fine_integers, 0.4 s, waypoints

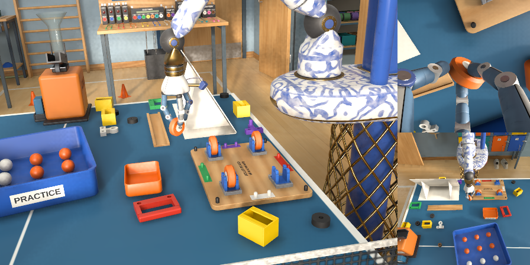R 537 1 117, 0 -1 -100, 78 62 -1, 26, tips 0 -30 146, 16 6 149, -15 6 149. Base. Camera 654 1239 566, -14 -92 -37, -98 17 -5
53696,129,11735,13629,28255,-142,2610,0,-3008,14649,1561,575,14879,-1545,559,14896,0,0,0

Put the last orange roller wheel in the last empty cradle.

46621,12871,12590,7675,30437,-88,1129,0,-3005,14651,352,402,14394,-213,326,14364,5,13,0
